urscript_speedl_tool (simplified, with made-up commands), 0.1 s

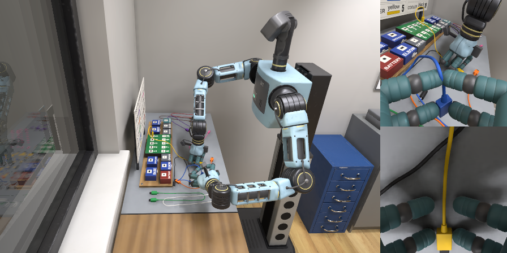R 66 862 1160, 0 100 0, 34 0 94, 16, tips 19 -16 109, 19 16 109, -19 17 108, -19 -16 108. L 70 717 926, -28 22 93, 90 -28 34, 0, tips 19 5 109, 19 -7 109, -19 -12 107, -19 13 108. Base. Camera 854, 2 48 88, 100 -4 0

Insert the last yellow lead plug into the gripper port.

right: speedl(in_tool([-0.012, -0.001, 0.004, 0.00, 0.00, 0.00]), a=5)
right: rq_move(234)
right: set_thumb([0.000, 0.017, 0.008])
right: set_index([0.000, -0.022, 0.007])
right: set_middle([0.000, -0.021, 0.006])
right: set_ring([0.000, 0.021, 0.006])
left: speedl(in_tool([0.000, 0.000, 0.000, 0.00, 0.00, 0.00]), a=5)
left: rq_move(255)
left: set_thumb([0.000, 0.000, 0.000])
left: set_index([0.000, 0.000, 0.000])
left: set_middle([0.000, 0.000, 0.000])
left: set_ring([0.000, 0.000, 0.000])
set_base([0.000, 0.000, 0.00])
